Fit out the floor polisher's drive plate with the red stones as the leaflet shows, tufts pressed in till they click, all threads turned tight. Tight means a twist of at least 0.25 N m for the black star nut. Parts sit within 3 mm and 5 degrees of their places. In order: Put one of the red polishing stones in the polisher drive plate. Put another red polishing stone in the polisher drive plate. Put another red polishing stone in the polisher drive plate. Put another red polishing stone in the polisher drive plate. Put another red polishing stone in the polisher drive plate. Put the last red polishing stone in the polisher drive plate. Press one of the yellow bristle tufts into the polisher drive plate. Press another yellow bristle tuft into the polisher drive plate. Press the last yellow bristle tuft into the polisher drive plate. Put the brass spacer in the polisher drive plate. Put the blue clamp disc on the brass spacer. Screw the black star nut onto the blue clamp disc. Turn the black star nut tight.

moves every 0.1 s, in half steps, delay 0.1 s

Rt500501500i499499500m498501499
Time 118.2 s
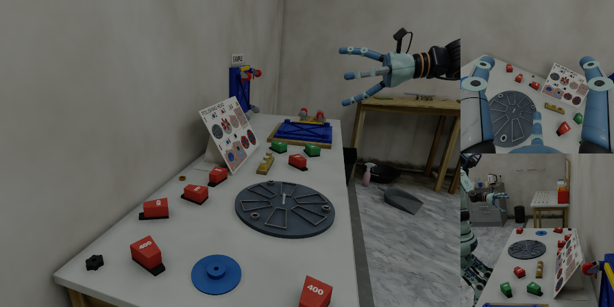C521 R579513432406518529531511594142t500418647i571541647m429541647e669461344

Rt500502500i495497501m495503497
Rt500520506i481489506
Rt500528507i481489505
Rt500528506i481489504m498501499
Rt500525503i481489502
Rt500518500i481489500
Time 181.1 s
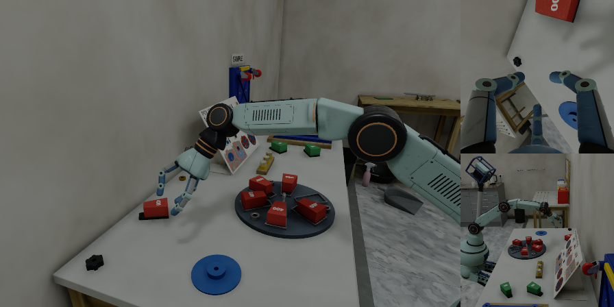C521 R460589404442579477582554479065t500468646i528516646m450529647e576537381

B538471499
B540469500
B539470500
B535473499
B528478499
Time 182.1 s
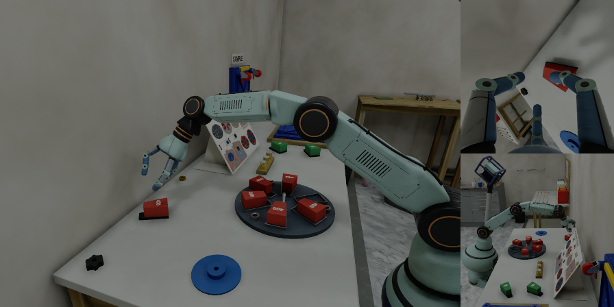C521 R441589435443579477582553478065t500468646i528516646m450529647e556538413

hold
hold
hold
R500508500
R500520500
R501536502
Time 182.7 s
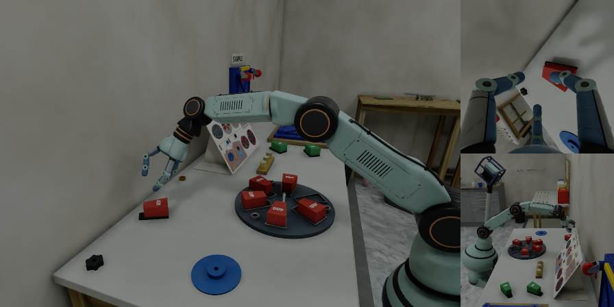C521 R441590435442579477582553478065t500468646i528516646m450529647e556538413

R503544501
R503538501
R500524500
R500512500
R500506500
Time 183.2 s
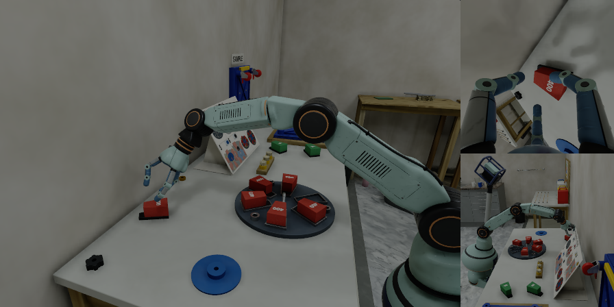C521 R442599435442579477582553478065t500468646i528516646m450529647e556539413

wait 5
R499500498
hold
hold
hold
R500506500
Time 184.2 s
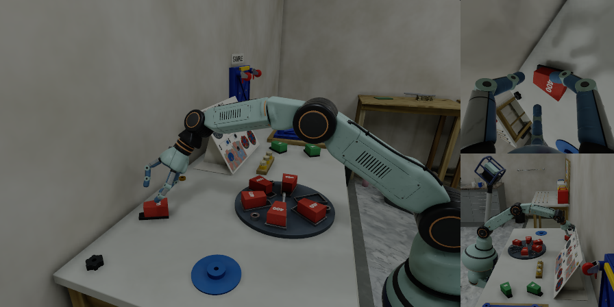C521 R442599435443579477582553478065t500468646i528516646m450529647e556539413

R500512500502502499500
R500526500
R499536498500502500500
R500542500
R502540499
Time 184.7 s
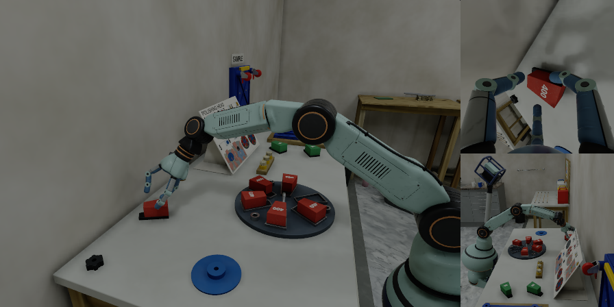C521 R441606435442579479582553477065t500468646i528516646m450529647e555539413

R500528500
R500516500
R500508500
hold
hold
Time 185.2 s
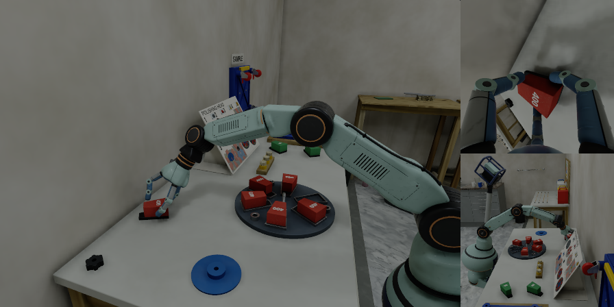C521 R441611435442579479581553477065t500468646i528516646m450529647e554541413

Rt500510500i491495500m508495500
Rt500513500m516491500
Rm515491500
Rt500505500i496498500m513493500
Rt500505500i494497499m514491498
Rt500507499i492497498m515491497
Rt500510498i490497498
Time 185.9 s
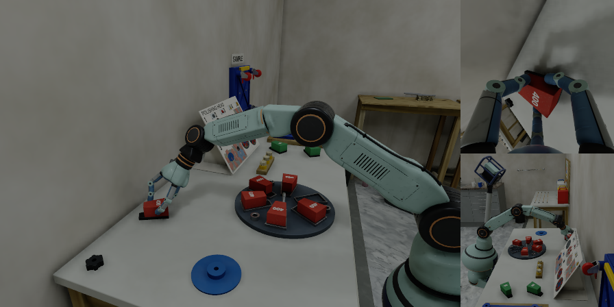C521 R442611435442579479581553477044t500479648i520510647m460523648e554541413

Rt500511497i489499498
Rt500511495i489501497
Rt500510494i491503496
hold
hold
R503490501
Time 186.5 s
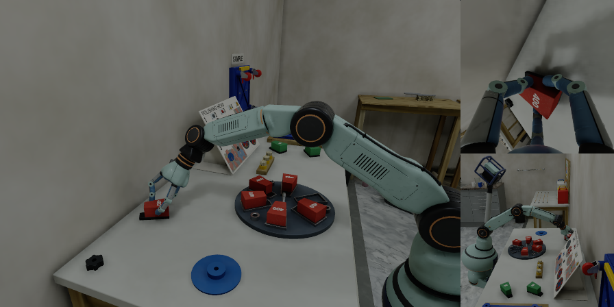C521 R441611435442579479582553477040t500484645i516510646m458525647e554541413

R507478502
R522454502
R540434504
R562426507
R578434509
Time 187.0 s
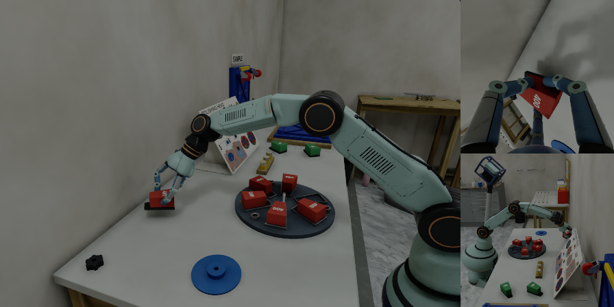C521 R448601436442579479581554477040t500485645i516511646m458526647e559534412

R591454511499502498500
R598474511
R600488512497502499500
R601496514
R603498513
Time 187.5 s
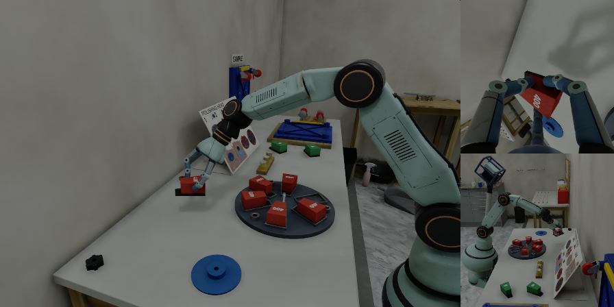C521 R473592439441578480581554476040t500485645i516511646m458526647e577515408

R604498511499502498500
R602498511
R603500513
R603500513499500498500
R603498513499502498500
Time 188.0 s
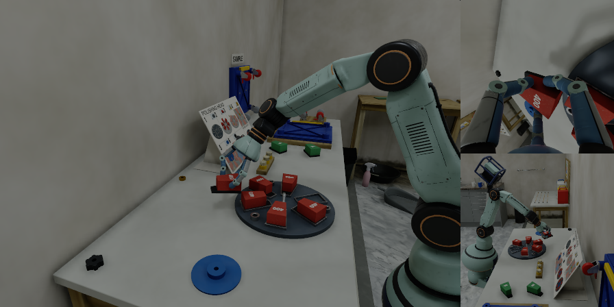C521 R501592443441578481580554474040t500485645i516511646m459526647e593505402

R602498511
R602500511
R603500513499502498500
R603500513
R603498513
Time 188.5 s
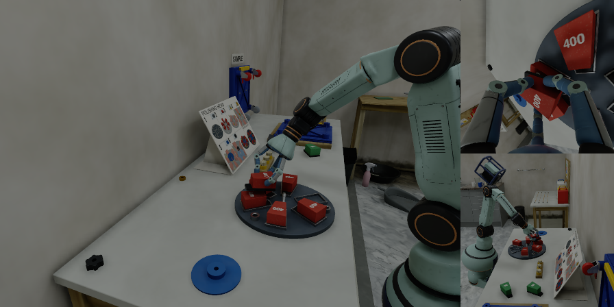C521 R529592446441578482580554473040t500485645i516511646m459526647e604500394

R601498514499500498500
R603500513499502498500
R603502513
R598508511
R588516512
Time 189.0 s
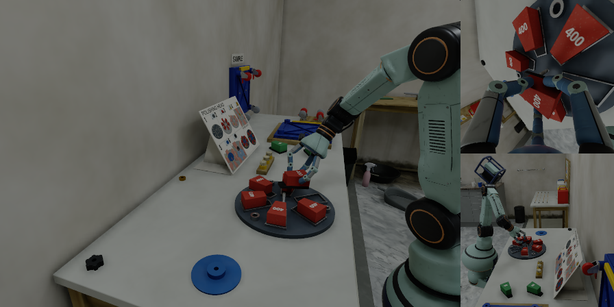C521 R557592450440578483579554472040t500485645i516511646m459526647e608498388

R567534509
R549548505497502499500
R527542503
R510528503499500498500
R503514501
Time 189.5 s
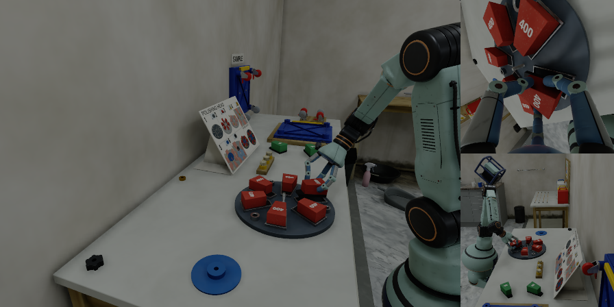C521 R571602451440578483579554471040t500485645i516511646m459526647e607499394

hold
hold
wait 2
R501500502499500498500
R501506502499498496500
R500510504498498494500
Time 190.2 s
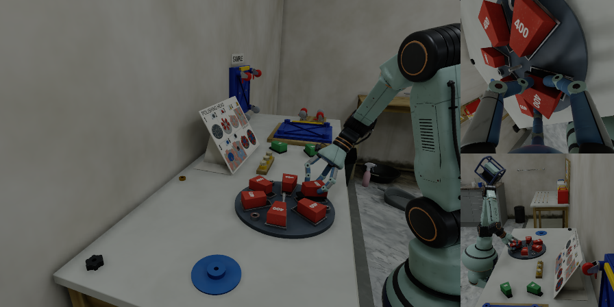C521 R571603452441579483580553471040t500485645i516511646m459526647e607499395

R500510504496498495500
R499508503497498497500
R501508502
R500510500
R500510500
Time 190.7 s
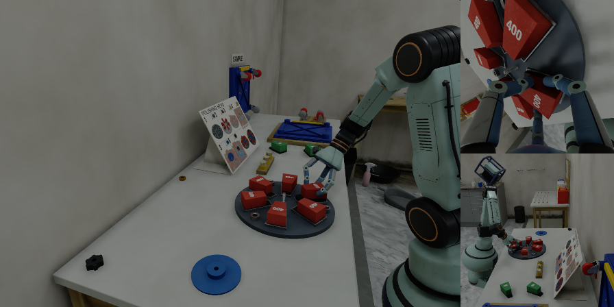C521 R571606452444581480582550471040t500485645i516511646m459526647e607500399

R502510499
R502508499
hold
R500500500
hold
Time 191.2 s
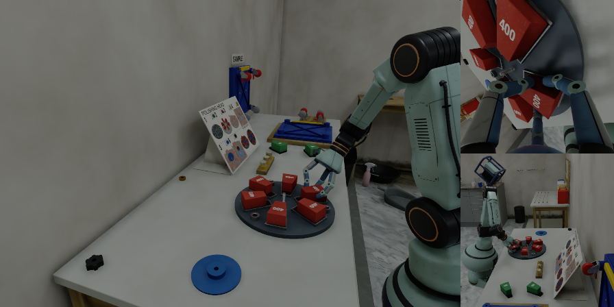C521 R571609452444581480582550471039t500486644i516510646m458526647e606500400

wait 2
Rt500488499i508504499m490506500
Rt500491497i507504498m485509499
Rt500491497i507504498m483510498
Rt500491500i509506500m492504499
Rt500493504i507504502m502498500
Ri504502502m506495500
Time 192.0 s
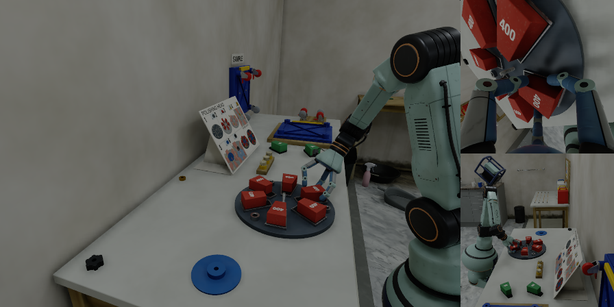C521 R571609452444581480582550471064t500475642i524515644m443534646e606500400

Rt500499503i501500502
Rm503497500
Rt500500501
hold
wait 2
R500490500t500499500i500499500m510494500
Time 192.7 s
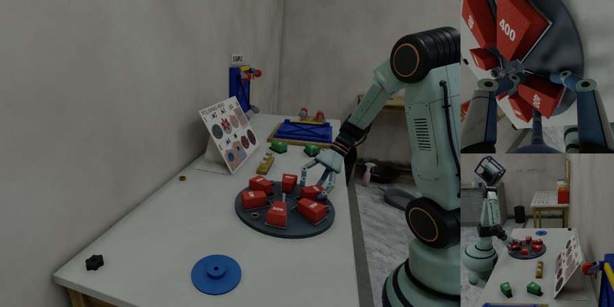C521 R571609452444581480582550471064t500470647i528517646m450529647e606500400

R498478501m511494500
R496458508501500497500m510494500
R490444519502502495500t500501500m501500500
R479446535503502490500t500507498i491495497m508496499
R468458552503502484500t500516494i479488491m520489495
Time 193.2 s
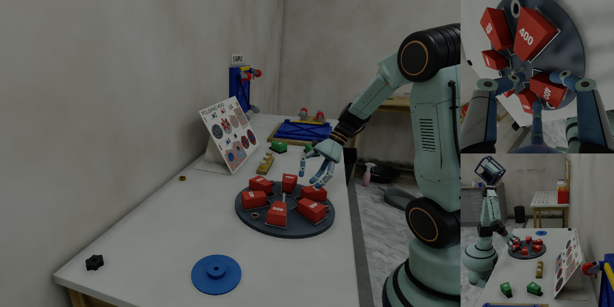C521 R569599455447583482583548471057t500469647i528516646m459524647e607499395

R458476571505502479500t500498500i501501501m504498500
R452490584508504476500m504498501
R448498590508504476500m501499502
R448500590508506476500m503498500
R449500592510506475500m504498500
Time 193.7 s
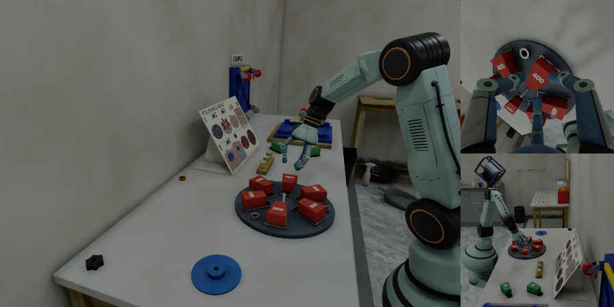C521 R557594476465593487591530471048t500469646i526515647m470518646e603502405

R450500589510504475500
R450500585508504476500
R451502582509506478500
R454504579509504478500
R460508570508504480500
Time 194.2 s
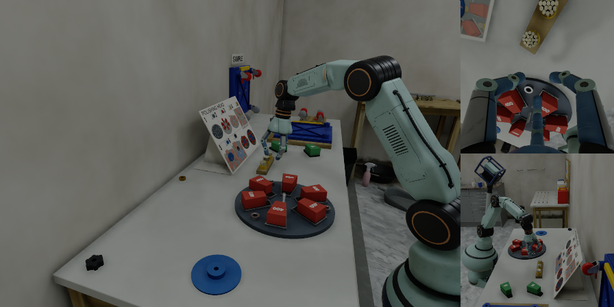C521 R544594499487599495594511468047t500469646i527516647m473516646e592514424

R467522559507504485500
R474536546506502487500
R481536530504500492500
R489526517502500495500
R496512508
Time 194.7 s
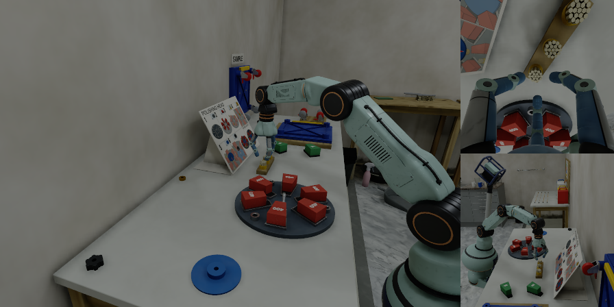C521 R537601512500600499594500467047t500469646i527516647m473516646e583531438

hold
hold
R500500500
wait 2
R497504497
R496512495501502502500
R497522497
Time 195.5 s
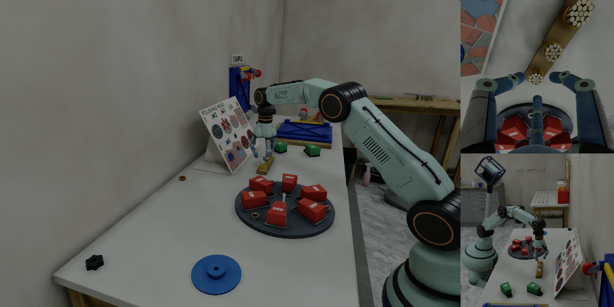C521 R537602513500600500594500466047t500469646i527516647m473516646e582532439

R497530499500500500500
R500536500
R500536500
R500526500
R500516500
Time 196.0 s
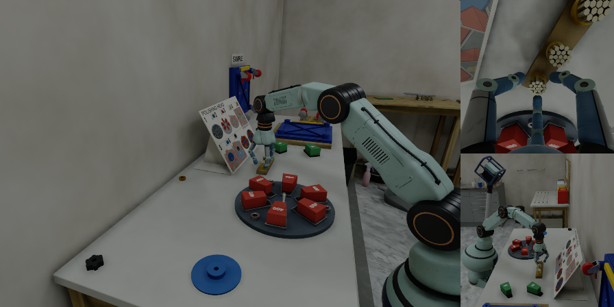C521 R536610512500600500594500466047t500469646i527516647m473516646e581533439

hold
hold
hold
R500502500t500511500i489494500m510494500
hold
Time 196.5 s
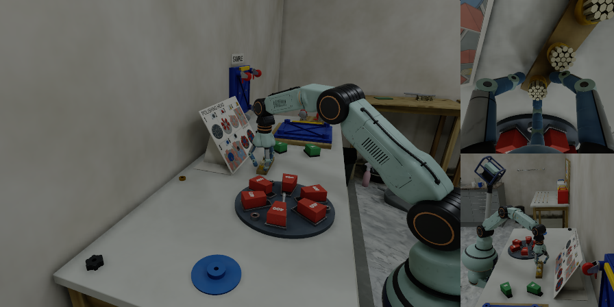C521 R536612512500600500594500466046t500469646i527516647m473516646e581533440

Rt500511500i490494499m510494500
Rt500504500i495497499m504497500
Rt500504498i493496496m506496497
R500500500t500513493i481489489m517490490
R500490500t500522488i472484481m527484482
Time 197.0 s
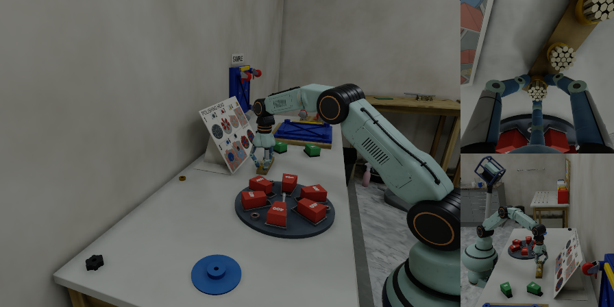C521 R536613512500600500594500466027t500479647i518511647m481511647e581533440

R501474497t500524487i471483480m529484480
R505448490t500523488
R513430476
R523432453t500522488
R533448434
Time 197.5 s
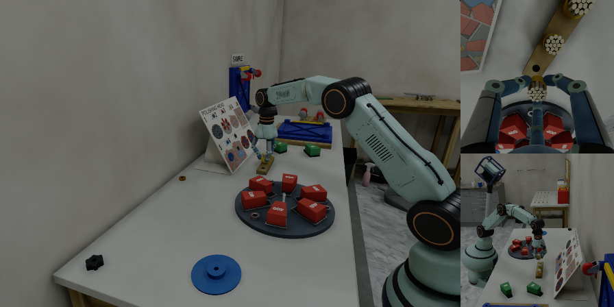C521 R538601509500600501594501466025t500480646i518510646m482511646e583529436

R540468417
R546486406
R551496400
R551500400
R550500398
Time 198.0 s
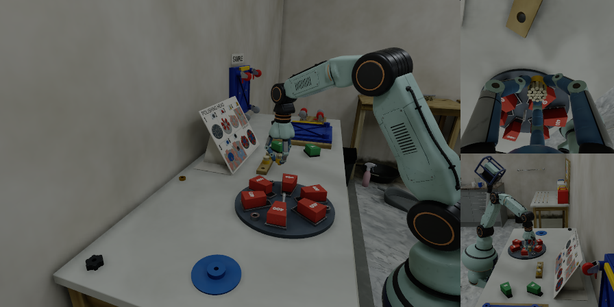C521 R550595485499600501594501466025t500480646i518510646m482511646e592510415

R551498400
R552498398
R550500398
R550500398
R551500400
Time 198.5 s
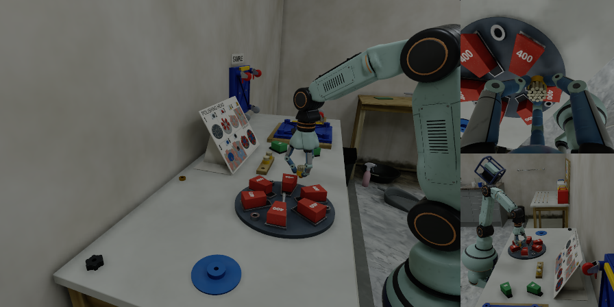C521 R564595457499600501594501466025t500480646i518510646m482511646e606499392

R549502403497502499500
R545510409i471485481m528483481
R535528427
R527544447
R515542471
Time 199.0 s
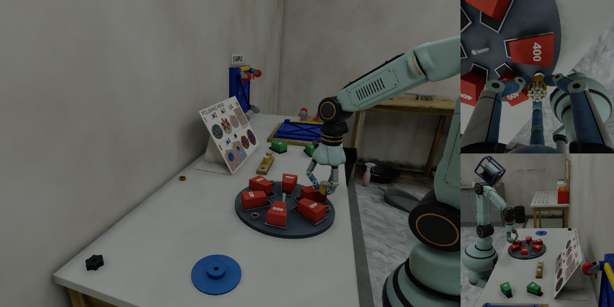C521 R576600434499600501594501465025t500480646i517510646m482511646e620496372

R505530490
R501518497
hold
hold
hold
hold
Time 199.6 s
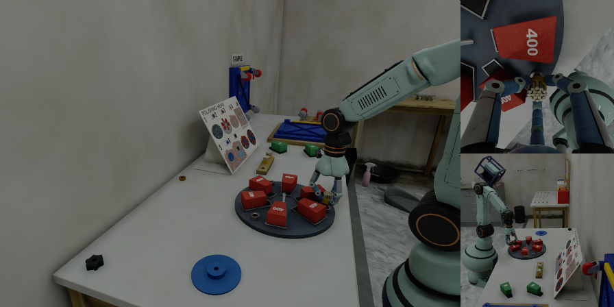C521 R578606431500600500594500465025t500480646i517510646m482511646e621496372

R500502500
R500506500
R500510500
R499512498
R499512498
R500512500
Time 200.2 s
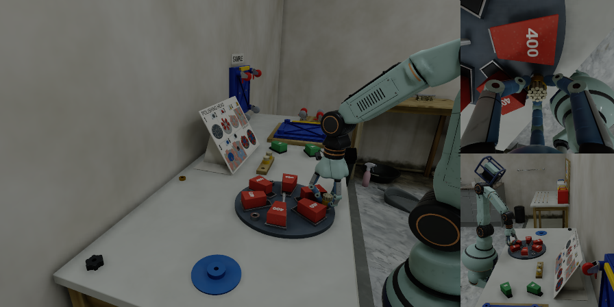C521 R578608431500600500594500465025t500480646i517510646m482511646e620496373

R500512500
R500510500
R500510500
R500510500
R500512500
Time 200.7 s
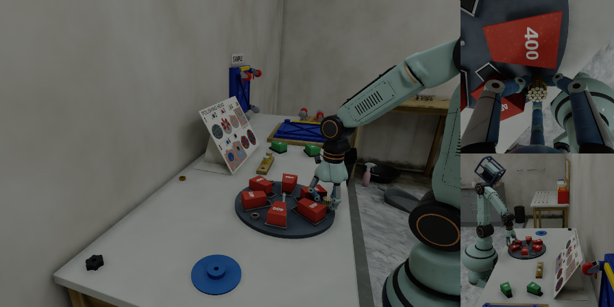C521 R578611431500600500594500465025t500480645i517510646m482511646e619496375

R500516500
R500520500
R500522500i471483480
R500500500
hold
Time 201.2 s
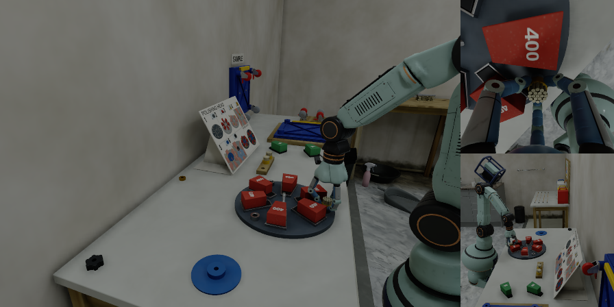C521 R577611431500600500594500465024t500481645i517510645m482511645e618496376

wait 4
R500500500
R499498498
R499496498
hold
R500498500
hold
hold
Rt500511495i484491492m515491492
Rt500499500i499500500m501500500
Rt500498500i502501500m498501500
Rt500496500i503502500m497502500
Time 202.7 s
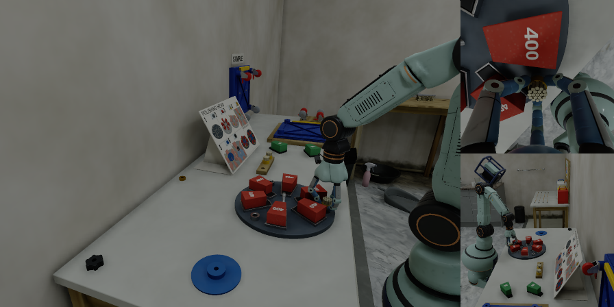C521 R578611431500600500594500465027t500479646i519511646m481511646e619496375

Rt500492500i508505500m493504500
Rt500491500i508505500m492504500
Rt500494501i506503500m495503501
hold
hold
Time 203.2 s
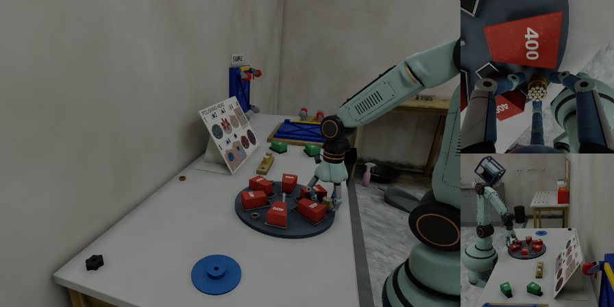C521 R578611431500600500594500465047t500469647i527516646m473516647e619496375

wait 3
R500492500
R500480500
R500462500
R499448503
R492452512
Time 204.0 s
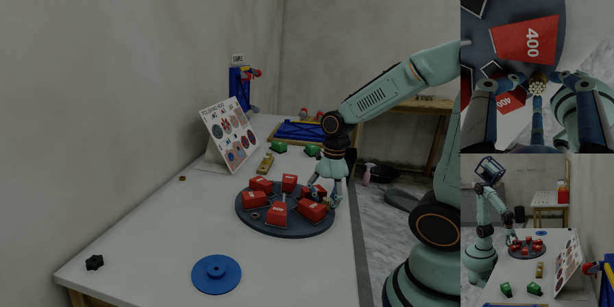C521 R577606431500600500594500465047t500469647i527515646m473516647e621496373

R484462525
R472476545
R463488561
R453492575
R447492581502498499500
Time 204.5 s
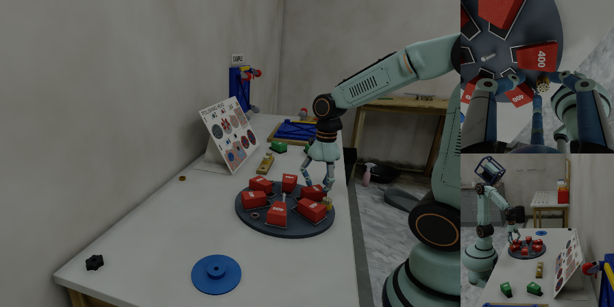C521 R572597440500600500594500465047t500469647i527515646m473516647e617496377

R448492583
R449490581
R453492575
R461494561
R475496541
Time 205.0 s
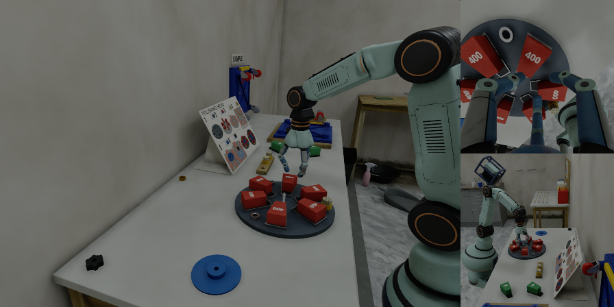C521 R558594462501600500594499466047t500469647i527515646m473516647e603500395

R484498525
R493500511
hold
hold
hold
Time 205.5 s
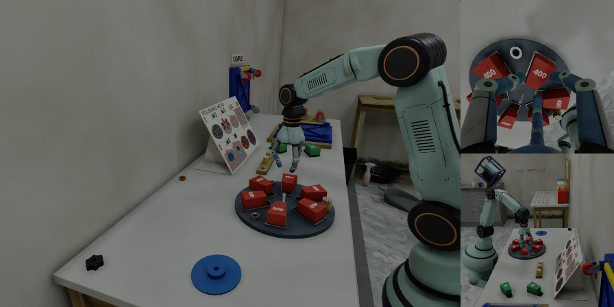C521 R554594469500600500594500466047t500469647i527515646m473516647e599502401

hold
B502497500
B505492500
R499500503 B508486501
B512481501
B515477501
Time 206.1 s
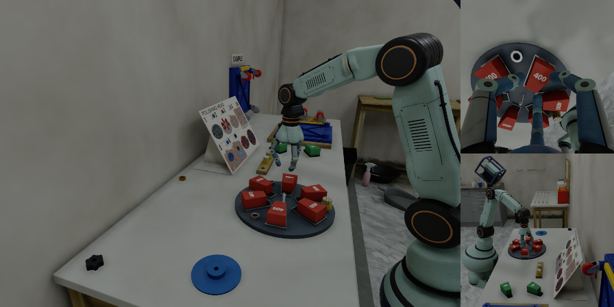C521 R553593472500600501594500466047t500469647i527515646m473516647e599502404

B518473501
B519469501
B521466501
B522465501
B522465501
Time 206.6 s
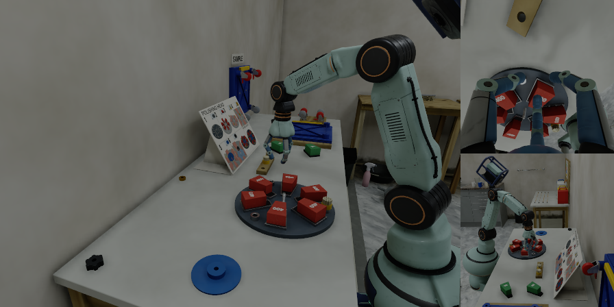C521 R549593490500600501594500466047t500469647i527515646m473516647e595502422

B523464501
B522465501
B520467501
B519470501
B517474501
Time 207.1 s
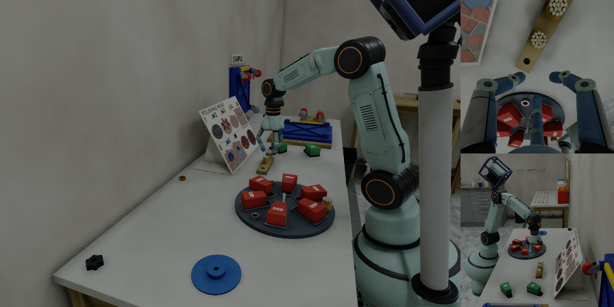C521 R543594512500600500594500467047t500469647i527515646m473516647e590502444

B514478501
B511483501
B507488500
B504493500
hold
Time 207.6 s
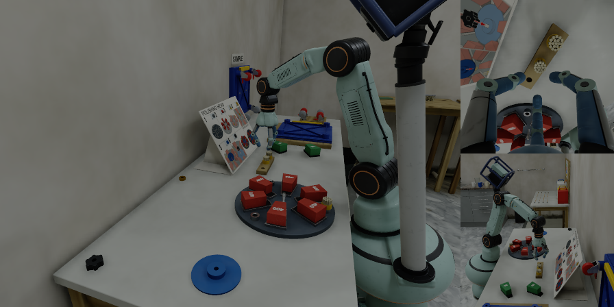C521 R540594524500600500594500467047t500469647i527515646m473516647e587502457

hold
hold
hold
hold
R501508502
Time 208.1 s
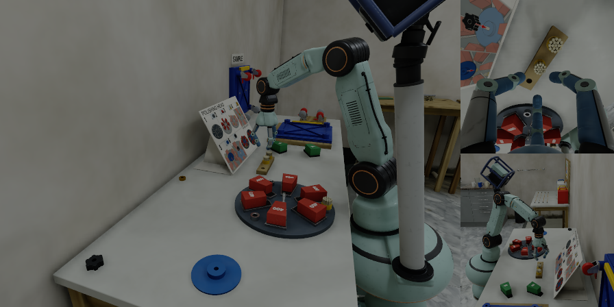C521 R540593525500600501594500467047t500469647i527515646m473516647e587502457

R503516503
R505528507
R505536507
R505532507498502501500
R504522505
